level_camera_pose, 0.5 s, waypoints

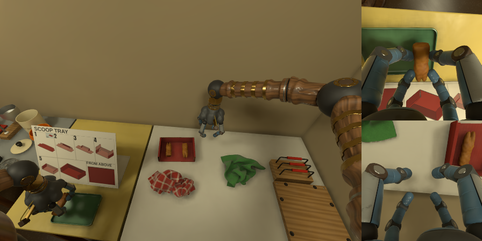R 162 729 624, 0 100 0, -71 0 71, 63, tips 0 -41 179, 41 0 179, 0 42 179, -40 0 178. L -533 792 258, -8 100 0, -74 -6 -67, 45, tips 0 32 179, 33 -1 178, 1 -32 178, -30 1 178. Base. Camera 866, 0 72 69, 100 0 0
R541682406500600500429500571063t500500500i500500500m500500500r500500500 L367698314492600500426494433045t500500500i500500500m500500500r500500500 B500500500

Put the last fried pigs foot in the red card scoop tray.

L411685328493600500427495432030t500492497i489504495m497511495r510497495
